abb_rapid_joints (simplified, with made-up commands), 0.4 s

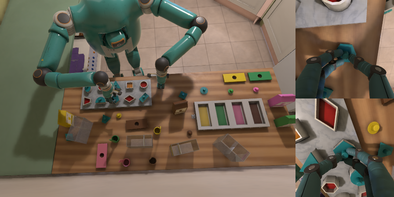R joints 88 52 -65 108 -96 92 -70, 454 -111 917, 4 0 -100, 81 -58 3, 4, tips 0 -13 144, 12 11 146, -12 5 145. L joints 81 64 -66 112 -96 86 -137, 440 199 877, -1 0 -100, -93 37 1, 9, tips 0 17 145, 12 -12 146, -12 -8 146. Torso joints 454. Base. Camera 875 37 1841, -36 5 -93, 29 96 -6
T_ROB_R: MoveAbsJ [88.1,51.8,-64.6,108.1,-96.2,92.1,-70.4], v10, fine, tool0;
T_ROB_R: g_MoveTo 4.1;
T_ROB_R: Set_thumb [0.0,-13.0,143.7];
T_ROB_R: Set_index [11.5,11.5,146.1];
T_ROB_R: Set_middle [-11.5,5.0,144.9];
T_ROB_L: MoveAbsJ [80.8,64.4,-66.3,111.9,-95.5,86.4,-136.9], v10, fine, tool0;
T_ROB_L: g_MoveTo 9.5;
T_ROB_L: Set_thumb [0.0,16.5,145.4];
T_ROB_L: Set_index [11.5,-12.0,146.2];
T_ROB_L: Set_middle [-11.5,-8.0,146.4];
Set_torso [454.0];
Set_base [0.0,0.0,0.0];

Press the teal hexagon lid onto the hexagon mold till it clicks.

T_ROB_R: MoveAbsJ [87.5,51.6,-65.3,107.8,-97.2,91.7,-70.4], v20, fine, tool0;
T_ROB_R: g_MoveTo 0.0;
T_ROB_R: Set_thumb [0.0,-10.2,143.5];
T_ROB_R: Set_index [11.5,4.7,144.4];
T_ROB_R: Set_middle [-11.5,5.5,144.8];
T_ROB_L: MoveAbsJ [81.4,64.2,-66.0,111.3,-95.2,86.7,-137.1], v10, fine, tool0;
T_ROB_L: g_MoveTo 0.0;
T_ROB_L: Set_thumb [0.0,10.3,143.4];
T_ROB_L: Set_index [11.5,-8.0,145.2];
T_ROB_L: Set_middle [-11.5,-3.8,144.5];
Set_torso [453.0];
